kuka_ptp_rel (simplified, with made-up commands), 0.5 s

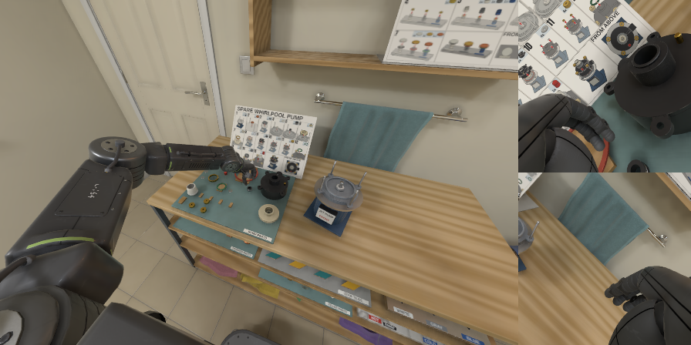R joints 26 109 -3 119 99 -68 29, 419 -384 382, 0 0 -100, 100 0 0, 81, tips 13 -10 103, 18 89 104, 3 90 105, -11 90 102, -24 88 86. L joints 89 43 -116 79 70 -31 39, 637 236 74, 0 0 -100, -97 24 0, 34, tips 13 -16 104, 20 -63 105, 5 -63 106, -8 -34 56, -18 -33 50. Torso joints 713. Base. Head 18 42. Camera 133 25 610, 71 23 -67, 31 -95 0

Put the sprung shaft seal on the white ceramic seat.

R: PTP_REL {A1 -0.15, A2 0.00, A3 0.12, A4 -0.04, A5 0.00, A6 0.02, A7 0.00}
L: PTP_REL {A1 -2.37, A2 -1.64, A3 -0.13, A4 -2.41, A5 -1.89, A6 1.12, A7 1.60}
L: GRIP(34.0)
